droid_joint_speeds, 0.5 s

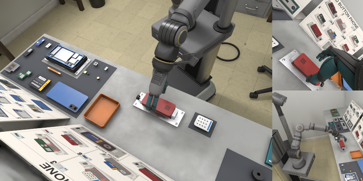R joints 90 -38 110 96 46 36 -14, 480 304 70, 0 0 -100, 94 35 0, 61, tips 13 2 104, 18 76 105, 3 77 105. Torso joints 468. Base. Camera 696 548 626, -28 -48 -83, -79 61 -9

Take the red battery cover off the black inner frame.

[0.18, 0.07, 0.18, 0.15, 0.13, -0.18, -0.27, 0.30, 0.000, 0.001, 0.000, 0.000, -0.003, 0.000, 0.000, -0.006, 0.000, 0.000, 0.000, 0.000, 0.000]
